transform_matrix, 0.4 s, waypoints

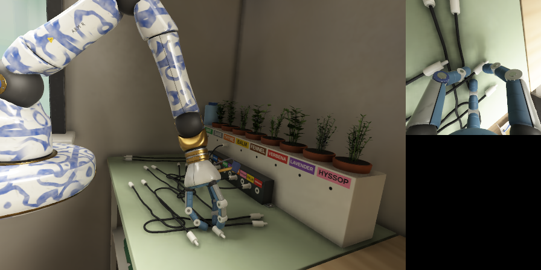R 480 -231 20, 13 -43 -89, -78 -60 18, 26, tips 0 -15 147, 24 14 146, -18 10 146. Base. Camera 213 -677 321, 44 88 -17, 90 -43 8
matrix: 0.609 -0.783 0.129 0.480 -0.675 -0.596 -0.434 -0.231 0.416 0.177 -0.892 0.020; gripper: 0.026; thumb: 0.000 -0.015 0.147; index: 0.024 0.014 0.146; middle: -0.018 0.010 0.146
base: 0.000 0.000 0.000

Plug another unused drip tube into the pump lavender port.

matrix: 0.610 -0.782 0.127 0.480 -0.675 -0.596 -0.435 -0.231 0.416 0.180 -0.892 0.018; gripper: 0.004; thumb: 0.000 -0.005 0.145; index: 0.031 0.018 0.146; middle: -0.003 0.002 0.143
base: 0.000 0.000 -0.001
